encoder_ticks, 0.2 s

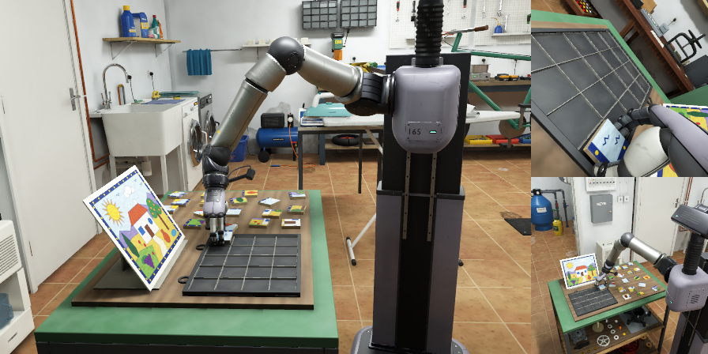R joints 125 32 -37 91 -101 41 54, 416 -458 836, -10 -3 -99, 97 24 -11, 45, tips 12 8 105, 20 66 105, 5 67 105, -8 36 47. Torso joints 770. Base. Camera 1337 -6 1266, -91 -32 -27, -33 94 -4
3471,2414,1622,3079,899,2517,2667,45,12,8,105,20,66,105,5,67,105,-8,36,47,770,0,0,2048

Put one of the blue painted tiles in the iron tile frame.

3465,2418,1627,3076,903,2514,2662,31,14,20,104,19,59,104,5,61,104,-8,35,47,770,0,0,2048
